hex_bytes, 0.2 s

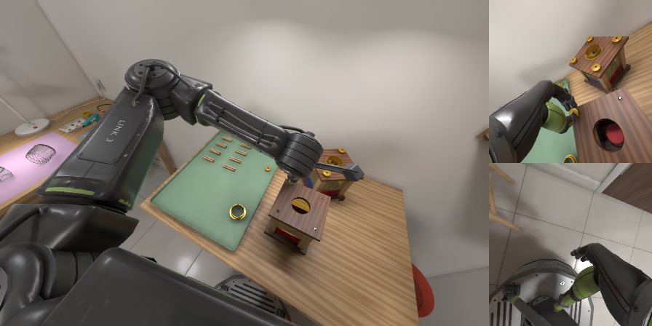R 268 980 -257, -37 77 52, 52 64 -57, 96, tips 15 -12 123, 21 106 124, 4 106 125, -13 107 122, -28 104 102. L 144 397 293, 0 100 0, -34 0 -94, 9, tips 13 -35 123, 23 -58 124, 6 -60 124, -10 -42 56, -22 -41 51. Base. Head 19 48. Camera 1424, 0 74 67, 100 0 0

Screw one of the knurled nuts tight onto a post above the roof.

80080080080080080000080080080080080080080080080080080080080080080080180D80E800800800FE7800800800800800800800800800800800800800800800800800800800800
